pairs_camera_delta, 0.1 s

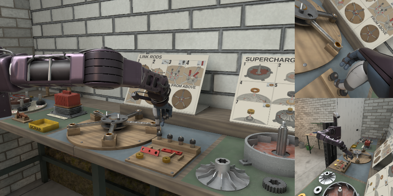R 46 103 940, 2 98 22, 25 -22 94, 32, tips 12 17 104, 20 62 106, 5 62 105, -8 34 56, -18 33 50. Base. Camera 384, -1 -98 -22

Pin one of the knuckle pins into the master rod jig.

position x=+0 y=+19 z=+4 grip=+1 thumb thumb_x=+0 thumb_y=+0 thumb_z=+0 middle middle_x=+0 middle_y=+1 middle_z=+0 ring ring_x=+0 ring_y=+0 ring_z=-1 little little_x=+0 little_y=+0 little_z=+0 | base forward=+0 left=+0 turn_left=+0.0
